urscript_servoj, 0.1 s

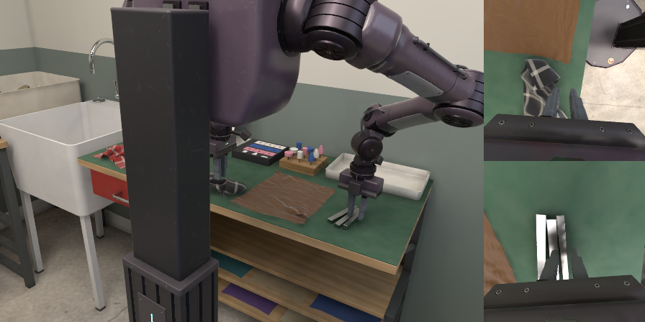R joints 56 41 -90 87 -65 -24 134, 429 -192 846, 0 0 -100, -6 -100 0, 21. L joints 64 57 -104 120 -64 -30 61, 305 205 901, 1 0 -100, -100 -5 -1, 18. Torso joints 875. Base. Camera -565 -488 1404, 76 53 -38, 58 -81 2
servoj([0.9797, 0.7143, -1.5693, 1.5202, -1.1351, -0.4152, 2.3398]) # right
rq_move(207) # right
servoj([1.1167, 0.9905, -1.8074, 2.0915, -1.1243, -0.5217, 1.0636]) # left
rq_move(213) # left
set_torso([0.875])
set_base([0.000, 0.000, 0.0000])

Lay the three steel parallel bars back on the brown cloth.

servoj([0.9754, 0.7145, -1.5708, 1.5173, -1.1278, -0.4169, 2.3351]) # right
set_base([0.000, 0.000, 0.0002])
